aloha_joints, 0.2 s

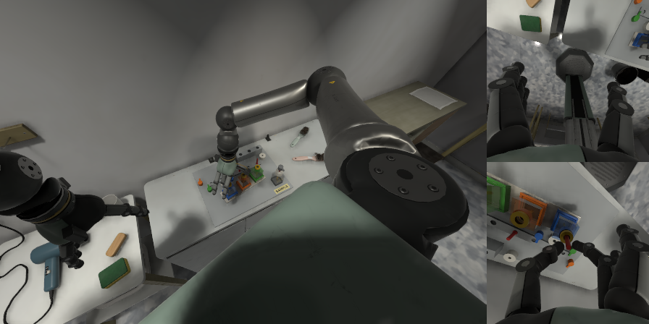R joints 82 51 -105 108 -67 -7 28, 456 -241 147, -3 10 -99, -45 89 10, 12, tips 0 -15 144, 23 80 144, 0 14 146, -23 80 144. L joints 122 33 -107 131 -73 21 -83, 391 124 381, 0 0 -100, 0 -100 0, 126, tips 0 76 145, 23 -74 147, 0 -74 147, -23 -74 147. Torso joints 881. Base. Head -39 53. Camera 113 -47 799, 46 -38 -80, -63 -78 0
[2.132, 0.583, -1.867, 2.291, -1.280, 0.363, -1.449, 1.00, 0.000, 0.076, 0.145, 0.023, -0.074, 0.147, 0.000, -0.074, 0.147, -0.023, -0.074, 0.147, 1.425, 0.893, -1.835, 1.881, -1.168, -0.123, 0.491, 0.09, 0.000, -0.015, 0.144, 0.023, 0.080, 0.144, 0.000, 0.014, 0.146, -0.023, 0.080, 0.144, 0.881, 0.000, 0.000, 0.000, -0.680, 0.926]

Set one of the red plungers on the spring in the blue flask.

[2.132, 0.583, -1.867, 2.291, -1.280, 0.363, -1.449, 1.00, 0.000, 0.076, 0.145, 0.023, -0.074, 0.147, 0.000, -0.074, 0.147, -0.023, -0.074, 0.147, 1.427, 0.894, -1.834, 1.882, -1.170, -0.122, 0.492, 0.16, 0.000, -0.019, 0.144, 0.023, 0.097, 0.134, 0.000, 0.019, 0.146, -0.023, 0.096, 0.134, 0.881, 0.000, 0.000, 0.000, -0.679, 0.926]
